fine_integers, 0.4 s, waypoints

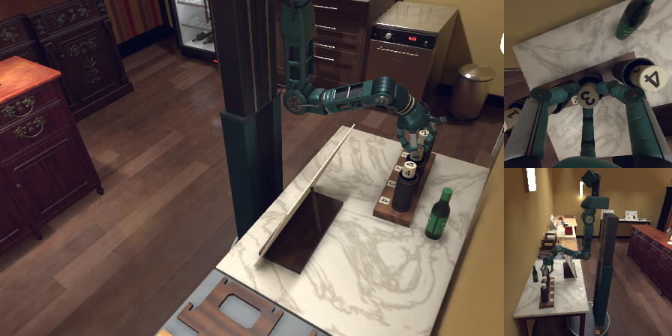R 448 90 193, 29 5 -95, -69 -69 -25, 30, tips 0 -22 152, 20 12 152, -21 12 152. Base. Camera 630 -955 946, -49 60 -64, 81 58 -7
44822,8964,19276,-27177,11612,-3818,2954,0,-2185,15194,2026,1170,15181,-2075,1198,15185,0,0,0

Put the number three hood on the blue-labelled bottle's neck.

44815,8964,19855,-27180,11611,-3817,3451,0,-2535,15238,2278,1329,15209,-2330,1359,15215,-4,0,-2
